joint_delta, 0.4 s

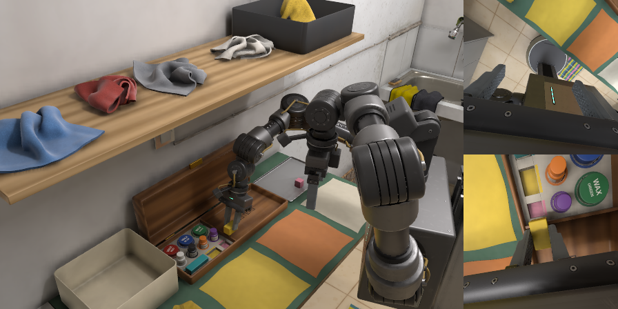R joints 103 18 -108 94 -60 10 100, 568 -76 80, 9 24 -97, 93 -37 -1, 26. L joints 169 25 -105 118 -70 73 -173, 275 156 455, 0 0 -100, 1 -100 0, 110. Torso joints 666. Base. Camera 188 1019 1060, 28 -81 -52, -94 -33 0

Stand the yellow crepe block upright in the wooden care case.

R485393510374493522492495 L500499501500500500501500 B500500500
